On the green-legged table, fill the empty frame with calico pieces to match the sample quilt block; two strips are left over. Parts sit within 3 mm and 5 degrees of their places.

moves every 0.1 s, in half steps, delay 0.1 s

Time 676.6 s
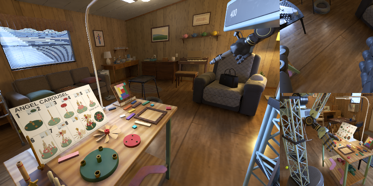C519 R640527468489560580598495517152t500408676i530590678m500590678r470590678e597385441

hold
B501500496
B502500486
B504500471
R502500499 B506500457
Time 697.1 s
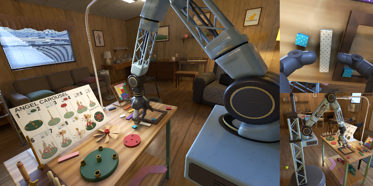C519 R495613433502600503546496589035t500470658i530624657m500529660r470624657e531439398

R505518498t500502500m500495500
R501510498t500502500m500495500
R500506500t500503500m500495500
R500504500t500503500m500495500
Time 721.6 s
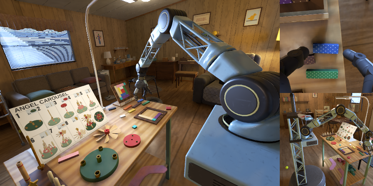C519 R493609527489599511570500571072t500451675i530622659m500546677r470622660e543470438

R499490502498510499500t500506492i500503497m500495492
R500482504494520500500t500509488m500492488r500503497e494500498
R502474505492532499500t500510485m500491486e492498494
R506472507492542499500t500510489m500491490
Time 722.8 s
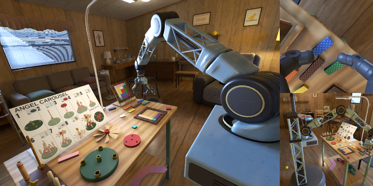C519 R496604530497600504600503499043t500464659i530625657m500531660r470620661e533473435

R500510504494548498500t500503499
R503510503494548498500t500501500i500500499m500498500r500501498
R503510503495548496500t500499500i500500499m500501500r500501499
R502514501497548497500t500502500r500502498
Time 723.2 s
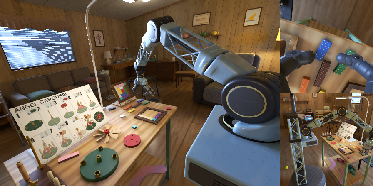C519 R496606530500600500593500464040t500465658i530622659m500529660r470622660e528478435

R504512502497546497500i500503497e486520503
R504514502497542497500i500503497r500504496e488520504
R502516501497534497500i500503497e488520504
R500514500499524497500i500503497r500504496e490516504
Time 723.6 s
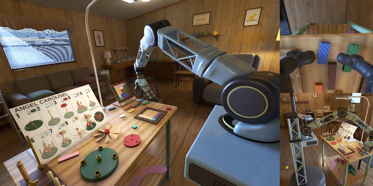C519 R497609531502600498577497436041t500467658i530619662m500531660r470622660e524482436

R502508501499512497500i500506494r500505496
hold
R500502500500500500500r500503497
hold
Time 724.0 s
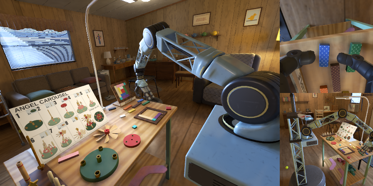C519 R497611531503600496571495430040t500467658i530619662m500531660r470625657e523485436

R498500499t500502500m500499500
R495512496t500506500m500495500
R494524493
R494530493m500495500
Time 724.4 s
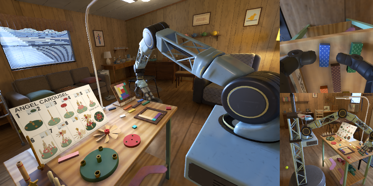C519 R497612530503600497571495430035t500470658i530619662m500528660r470625656e523485436

R495526496502500501500t500503500m500495500
R497518497m500495500
R499510497t500503499m500495500
R500506500t500504499m500495500
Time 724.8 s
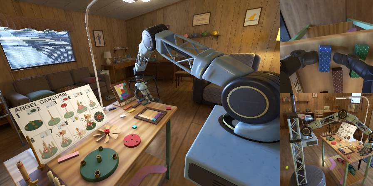C519 R496617530503600497571496430025t500473658i530619662m500522660r470625656e522487437

R500504500m500495500
Rt500504500m500495500
Rt500504500m500495500
Rt500500499m500499499r500499501
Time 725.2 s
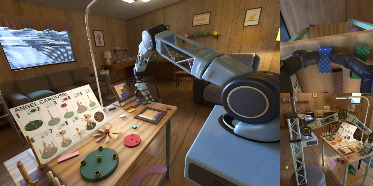C519 R496618530503600497571496430017t500477658i530619662m500517660r470625656e522488437

Rt500501499i500503498m500497498r500494505
Ri500499500r500493506
R500498500t500503499i500497502m500495498r500493506
R501478498i500494504r500492506
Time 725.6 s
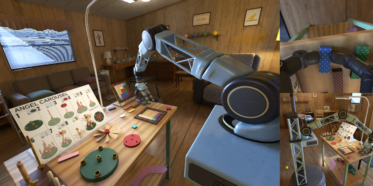C519 R496618530503600497571496430017t500477658i530618662m500517660r470620661e522488437

R500454494502500501500i500492506r500492506
R502426484507498503500i500492505r500492505
R506414470513498505500i500493505r500493504
R513424453518496510500e507390425
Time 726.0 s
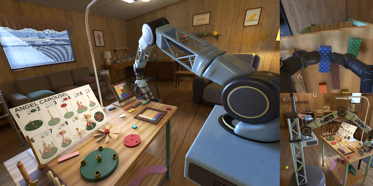C519 R496607527501600501572500431017t500477658i530609668m500517660r470610668e522481433

R517442438523494512500i500497502r500497502e498394410
R524460428526494511500e503398408
R532472418526496511500e526402417
R539482410524496510500
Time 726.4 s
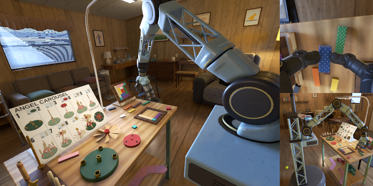C519 R500596515493598518574517435017t500476658i530606671m500517660r470606670e524458416

R542488403518494508500
R542486398509494504500
R545486397499494497500
R542490398488494493500
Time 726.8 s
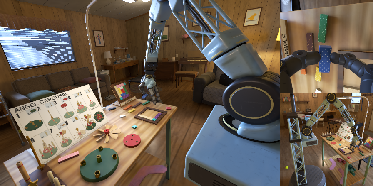C519 R508593495487595529575528440017t500477658i530606671m500517660r470606671e535441403

R536502398479494487500
R534518402476494486500
R528538406472494484500
R523552412472494484500
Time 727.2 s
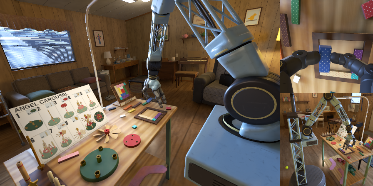C519 R516594473493598516579515441017t500477658i530606671m500517660r470606671e536435394

R517560423476494486500e469526517
R512562436481494488500
R510552454486496492500
R505542467489496495500
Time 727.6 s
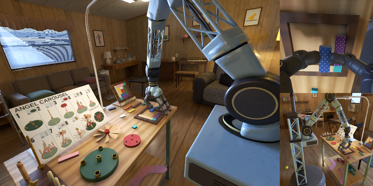C519 R520606458502600501582499443017t500477658i530606671m500517660r470606671e531439396

R502522484
R502508494
hold
hold
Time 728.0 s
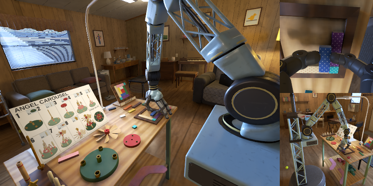C519 R520610455503600498583496444017t500477658i530606671m500517660r470606671e528442398

R500504504
R501510507
R500512506502500501500
R499512502
R501510498
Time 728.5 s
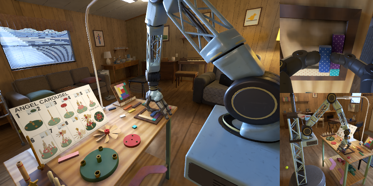C519 R520612456503600498583497444017t500477658i530606671m500517660r470606671e528443400

R501510498
R502508496
R502506494
R502504494
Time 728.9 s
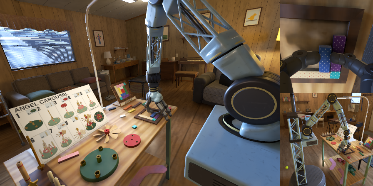C519 R520614455503600499583497444017t500477658i530606671m500517660r470606671e527444401

R502504496
hold
hold
hold
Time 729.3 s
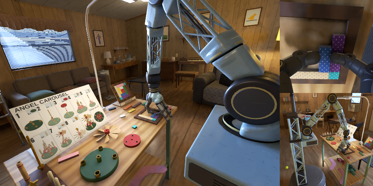C519 R521615455503600499583497444017t500477658i530606671m500517660r470606671e527444401

R500498500t500501499m500498499
R500496500t500499500m500499500
R500496500m500501500
R500494500t500499500
R497480501t500498500i500504497m500504500r500504497
R493462506501502503500t500495500i500511492m500508500r500511492
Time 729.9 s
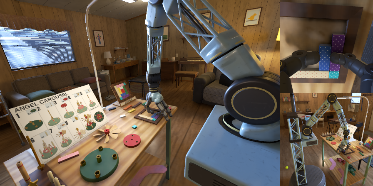C519 R521614455503600499583497444018t500476658i530606671m500517660r470606671e527443401

R478442517507500505500t500492500i500514490m500510500r500513491
R463432532512500507500t500492500i500511492m500510500r500511493
R441440543514498508500t500495500i500508494r500508494
R427460552512500507500t500498500i500505496r500505496
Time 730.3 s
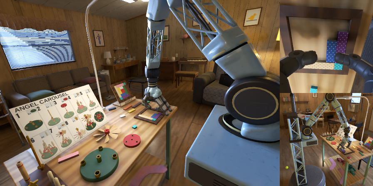C519 R516604458500600503583502444034t500469658i530619662m500527660r470619662e530438394

R413482557507498505500i500504497
R411498558500498500500r500502498e458536522
R411518558493498497500e446556536
R415532558490500494500e436572545
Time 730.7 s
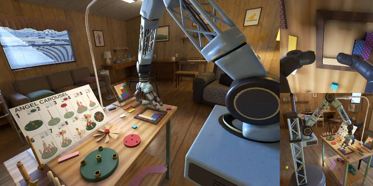C519 R500598470497600508583507445040t500467658i530625657m500530660r470624658e525441393

R425542551490500494500
R437542543490500494500
R454540533493500495500
R468534524495500496500
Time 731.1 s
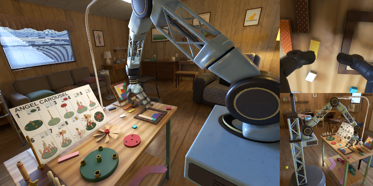C519 R484606480502600499584498445040t500467658i530625657m500530660r470624657e512456402

R485520511
hold
R500500500
hold
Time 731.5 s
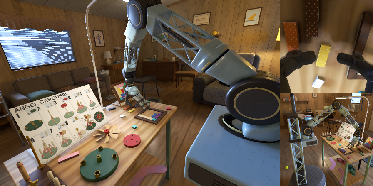C519 R480611483504600497584495445040t500467658i530625657m500530660r470624657e508463406

R500502500t500502500m500498500
R497512497498502499500t500506500m500495500
R494524493497506497500
R493530491498508495500m500495500
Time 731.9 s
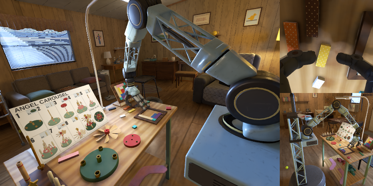C519 R480611483504600497583495445036t500469658i530625657m500528660r470624657e507464406

R496526494t500503500m500495500
R499518497498502499500m500495500
R500512500t500503500m500495500
R500508500t500503500m500495500
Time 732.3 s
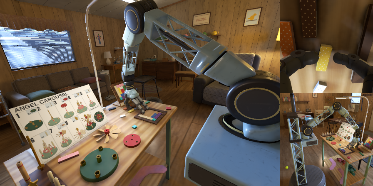C519 R479617482506600495581492442025t500473658i530625657m500522660r470624657e504468407

Rt500504500m500495500
R500502500t500504500m500495500
Rt500500499m500499499
Rt500501498i500497503m500496497r500495504
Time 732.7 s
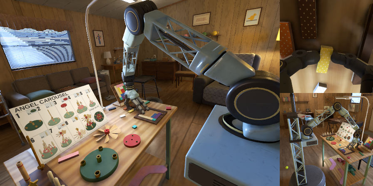C519 R479618482506600495581492442019t500476659i530625657m500518661r470624657e504468407

Ri500494505r500493506
Rt500503499i500492506m500495498r500492506
R500496500i500493505m500496499r500492506
R501474498i500492506r500492506
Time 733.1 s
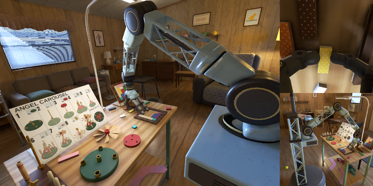C519 R479618482506600495581492442018t500476657i530619662m500517659r470618662e504469407

R503446497502496501500i500492505r500493505
R508416492505484504500i500492505m500496499r500493505
R514404486507472505500
R520416482508462508500t500503499i500497502r500496502
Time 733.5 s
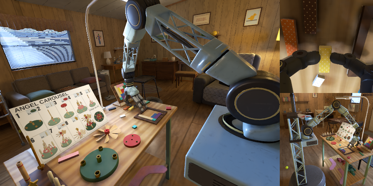C519 R479608481505600497584494445017t500476658i530609669m500517660r470609669e507461403

R521438481510454506500
R524458479512452507500
R522468479513452505500
R523476477511452505500
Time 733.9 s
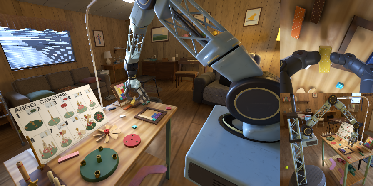C519 R483594477500600505596502474017t500477658i530606670m500517660r470605671e518447396

R520480478508452501500
R522482479506452496500e544470492
R523488477503452493500e536476496
R524500478501452492500
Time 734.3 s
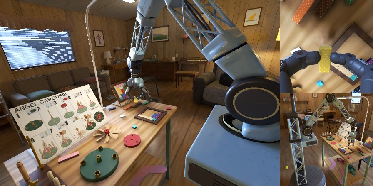C519 R488590473496599511600503509017t500477658i530606671m500517660r470605671e528439393

R526514478501452492500
R530530475499452491500
R531540472498452490500
R530548469495452491500
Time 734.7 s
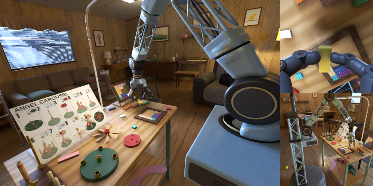C519 R493592468498599511590497543017t500477658i530606671m500517660r470605671e533437394

R531552467495452491500
R528552468495454491500
R527552470497458492500
R521548476496468494500
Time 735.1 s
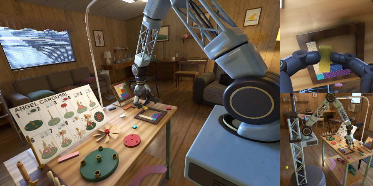C519 R499602461501600508570494571017t500477658i530606671m500517660r470605671e534439399

R517540481498476495500
R508522490499488497500m500495497
R503508497498496499500
hold
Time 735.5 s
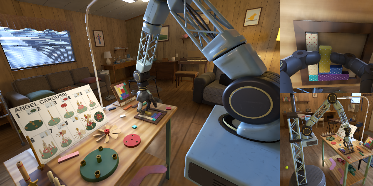C519 R503611457503600506556493583017t500477658i530606671m500517660r470605671e532442403

R500500500500500500500
hold
hold
R501502503496500500500
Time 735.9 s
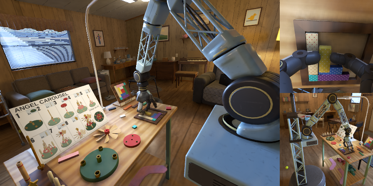C519 R503611457503600506555493583017t500477658i530606671m500517660r470605671e533442403

R501506503493500501500
R499510502
R500512500
R499512497
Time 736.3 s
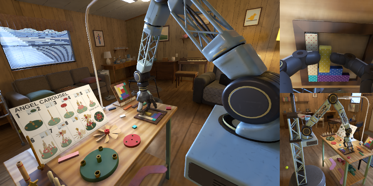C519 R503612458503600503555496583017t500477658i530606671m500517660r470605671e534443406

R501510498
R502506496
R502504494
R502504496
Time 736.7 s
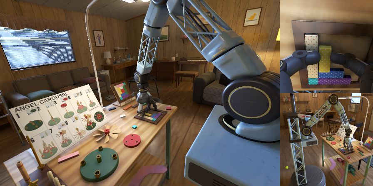C519 R503614457503600503555496583017t500477658i530606671m500517660r470605671e533444407

R501502498
hold
hold
Rt500501499m500498499
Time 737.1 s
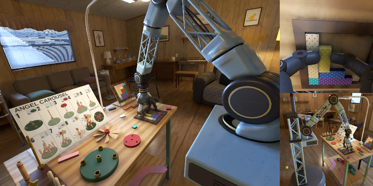C519 R503614457503600503555496583017t500477658i530606671m500517660r470605671e533444407

R500498500t500501500m500499500
R500496500t500499500m500501500
R500492500
R504480500499504502500t500498500m500502500
R513462501503510503500t500496500i500509494m500506500r500509494
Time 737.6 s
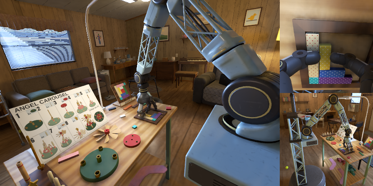C519 R503614457503600503555496583018t500476658i530606671m500517660r470605671e533444406

R527442503508520508500t500493500i500513491m500509500r500513492
R541432506511528511500t500490501i500514490m500511500r500515490
R553438513511536511500t500490501i500510492m500512500r500510492
R561452521511540511500i500506495r500506495
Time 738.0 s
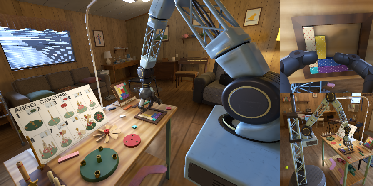C519 R508603457498600508566495575032t500470658i530618663m500526660r470618663e540436399

R563472531509542510500t500497500i500504497
R568488539506542507500t500499499r500502498e533490503
R571504549500544504500
R570514551497544503500r500501499
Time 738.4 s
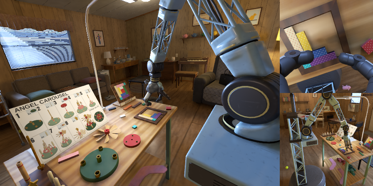C519 R521596463495599515585497552047t500464658i530625657m500534660r470624658e549431396

R567520547494542500500r500504496
R566526545491542496500
R563532541486542496500
R561534541486542496500
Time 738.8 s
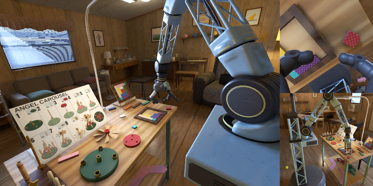C519 R535600473499599512597499523047t500464658i530625657m500534660r470622659e550434403

R557534539489538495500r500503497
R550532531491532496500
R539530525493526497500r500503497
R531526519494520498500r500503497
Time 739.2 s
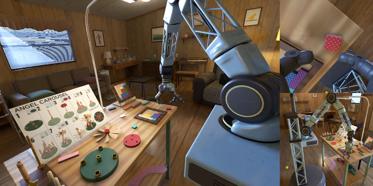C519 R547607481503600502600497496047t500464658i530625657m500534660r470622660e549442414

R515516511496510498500
hold
R501500498501500498500r500503497
hold
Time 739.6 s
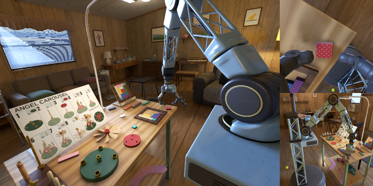C519 R551611483504600499599496487047t500464658i530625657m500534660r470621661e548446418

R498500499
R500502500t500501500m500498500r500505496
R499512497t500504500m500495500
R496524494500502500500m500495500
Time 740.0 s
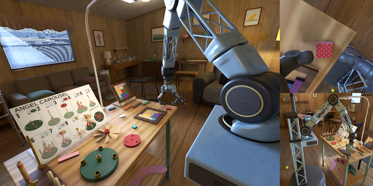C519 R551611483504600499599496487047t500464658i530625657m500534660r470620661e547446418

R496528494m500495500
R498526495t500505500m500495500
R499520497t500505500m500495500
R498514499t500505500m500495500
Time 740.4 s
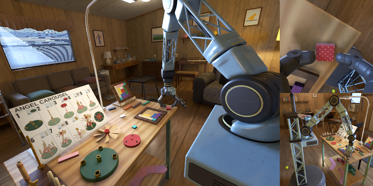C519 R551616482505600499599495486036t500468658i530625657m500528660r470623659e546449421

R500506500m500495500
Rt500499499m500498499
Rt500501499i500497503m500495498r500499501
R500504500i500494505m500496498r500496504
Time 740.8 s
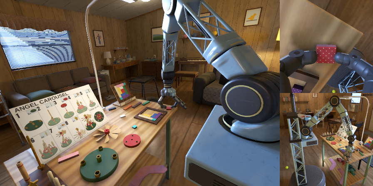C519 R551617482504600499599496486031t500470658i530625657m500525660r470623659e546450421

Ri500493506r500494505
R498498499i500493505r500494505
R496478498502502501500i500494505r500495504
R490454494504506502500i500494504
